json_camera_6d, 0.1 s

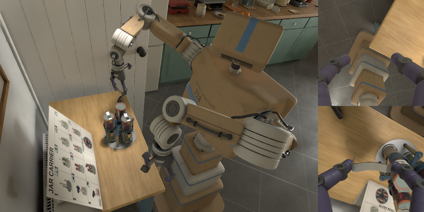R -217 -84 1104, -10 70 70, 71 55 -44, 52, tips 0 -34 145, 0 35 146. L -6 233 721, -10 71 70, -79 -48 37, 63, tips 0 40 146, 0 -40 147. Base. Camera 955, 10 -71 -70
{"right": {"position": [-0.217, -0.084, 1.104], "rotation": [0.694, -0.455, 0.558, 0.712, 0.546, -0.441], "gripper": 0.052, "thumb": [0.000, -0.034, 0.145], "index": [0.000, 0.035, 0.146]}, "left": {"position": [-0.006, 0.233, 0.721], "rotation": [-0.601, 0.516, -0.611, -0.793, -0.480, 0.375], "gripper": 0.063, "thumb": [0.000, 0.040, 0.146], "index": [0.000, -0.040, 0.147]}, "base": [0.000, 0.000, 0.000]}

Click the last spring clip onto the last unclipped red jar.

{"right": {"position": [-0.204, -0.070, 1.055], "rotation": [0.786, -0.372, 0.493, 0.609, 0.598, -0.520], "gripper": 0.038, "thumb": [0.000, -0.001, 0.134], "index": [0.000, -0.013, 0.125]}, "left": {"position": [-0.005, 0.233, 0.720], "rotation": [-0.601, 0.515, -0.611, -0.793, -0.481, 0.374], "gripper": 0.063, "thumb": [0.000, 0.039, 0.146], "index": [0.000, -0.040, 0.147]}, "base": [0.000, 0.000, 0.000]}
